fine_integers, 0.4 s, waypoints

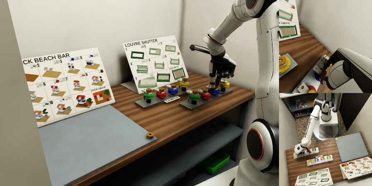R 614 -369 896, 0 -1 -100, 37 -93 1, 15, tips 21 41 177, 23 92 178, 9 63 99, -14 59 88, -31 58 80. Base. Camera -155 471 1330, 81 -41 -41, -45 -89 -1
61387,-36901,89623,30813,5839,9,1499,2102,4119,17678,2280,9173,17782,930,6323,9864,-1411,5874,8834,-3054,5765,7976,0,0,0

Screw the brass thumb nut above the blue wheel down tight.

61415,-36880,89562,30820,5836,7,43,382,5247,17634,4006,8175,17737,923,6313,9820,-1419,5871,8784,-3005,5770,7993,-9,-15,-2
